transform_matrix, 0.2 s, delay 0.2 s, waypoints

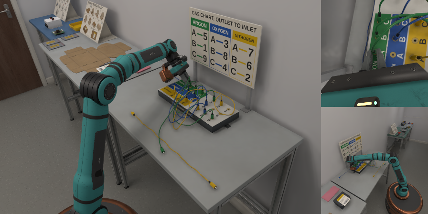R 823 225 946, 22 -53 -82, -93 -37 -1, 13. Base. Camera 20 -823 1717, 41 71 -57, 83 -55 -8
matrix: 0.300 -0.928 0.219 0.823 -0.762 -0.371 -0.531 0.225 0.574 -0.007 -0.819 0.946; gripper: 0.013
base: 0.000 0.000 0.000

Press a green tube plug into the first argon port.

matrix: 0.301 -0.930 0.212 0.823 -0.767 -0.368 -0.525 0.225 0.567 -0.005 -0.824 0.933; gripper: 0.000
